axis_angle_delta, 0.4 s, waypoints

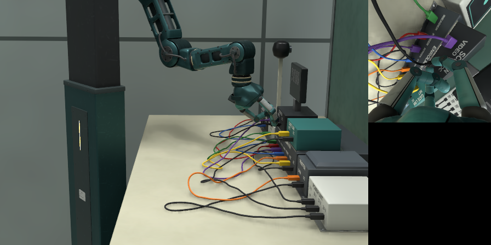R 247 -463 106, 54 -38 -75, 61 -44 66, 20, tips 0 29 103, 12 7 150, -10 6 149. Base. Camera -916 -1564 480, 58 78 -23, 80 -60 1

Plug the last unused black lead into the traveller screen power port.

position: 1.3 -1.0 0.0; rotation: -1.00 -0.06 0.08 0.5; gripper: 0.5; thumb: 0.0 0.0 0.1; index: -1.5 -0.9 -0.9; middle: 1.4 -0.7 -0.9
base: 0.0 0.0 0.0
